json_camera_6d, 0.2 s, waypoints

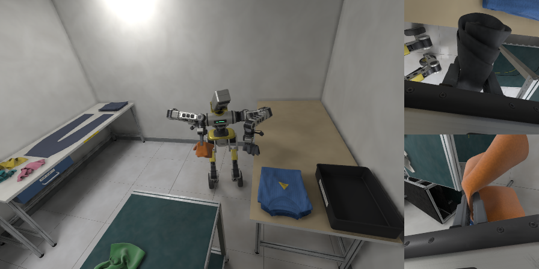R -2 76 1462, 2 100 -8, 19 7 98, 8. L 354 110 1415, 12 86 49, -38 50 -78, 35. Base. Camera 1913, -13 -83 -54
{"right": {"position": [-0.002, 0.076, 1.462], "rotation": [-0.982, 0.035, 0.188, 0.190, 0.074, 0.979], "gripper": 0.008}, "left": {"position": [0.354, 0.110, 1.415], "rotation": [0.919, 0.094, -0.382, -0.376, 0.498, -0.781], "gripper": 0.035}, "base": [0.000, 0.000, 0.000]}

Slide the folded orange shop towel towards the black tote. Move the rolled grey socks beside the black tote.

{"right": {"position": [-0.002, 0.075, 1.462], "rotation": [-0.981, 0.035, 0.191, 0.193, 0.075, 0.978], "gripper": 0.006}, "left": {"position": [0.354, 0.110, 1.415], "rotation": [0.919, 0.094, -0.383, -0.377, 0.498, -0.781], "gripper": 0.035}, "base": [0.008, 0.000, 0.000]}
